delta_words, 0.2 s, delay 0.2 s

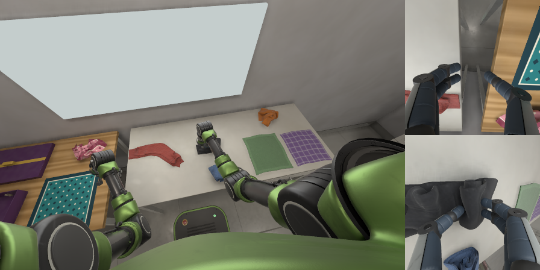R 68 859 473, 50 85 17, 80 -53 28, 30, tips 0 -24 146, 12 23 147, -12 23 147. L -522 818 244, 0 100 0, -99 0 -15, 42, tips 0 30 145, 12 -29 147, -12 -29 147. Base. Head -11 57. Camera 1700, 0 84 54, 100 0 0

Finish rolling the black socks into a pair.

R left 10 up 1 near 3 tipnear 4 tipleft 12 open 15t500492500i500507500m500507500 L right 0 tipaway 0 open 1t500500500i500500500m500500500 B500500500
